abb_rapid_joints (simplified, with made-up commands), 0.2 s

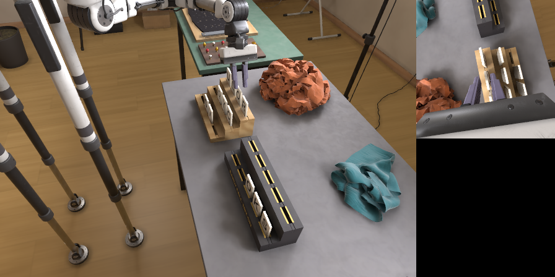R joints -41 81 85 118 87 74 20, 638 -231 153, -5 -43 -90, -99 11 0, 22. Torso joints 639. Base. Camera 270 -933 710, 24 65 -72, 94 -34 0
MoveAbsJ [-40.5,81.1,85.4,118.3,87.2,73.9,19.6], v10, fine, tool0;
g_MoveTo 21.6;
Set_torso [638.9];
Set_base [0.0,0.0,0.0];

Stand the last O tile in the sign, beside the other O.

MoveAbsJ [-40.9,79.8,87.7,118.4,89.3,72.6,20.1], v100, fine, tool0;
Set_base [-0.2,-0.1,0.0];
